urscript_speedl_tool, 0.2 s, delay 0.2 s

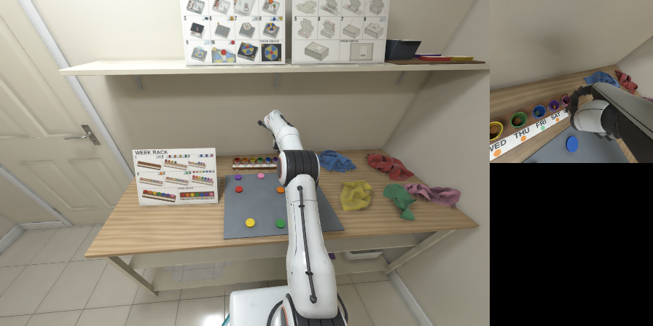R 205 620 821, -14 98 -11, 80 17 58, 0, tips 46 111 134, 41 156 172, 8 57 91, -14 54 84, -31 53 77. Base. Camera 736, 0 63 78, 100 0 0

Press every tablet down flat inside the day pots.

speedl(in_tool([0.000, 0.003, 0.030, -0.04, 0.00, 0.00]), a=5)
rq_move(255)
set_thumb([0.000, 0.000, 0.000])
set_index([0.000, 0.000, 0.000])
set_middle([0.000, 0.000, 0.000])
set_ring([0.000, 0.000, 0.000])
set_little([0.000, 0.000, 0.000])
set_base([0.000, 0.000, 0.00])
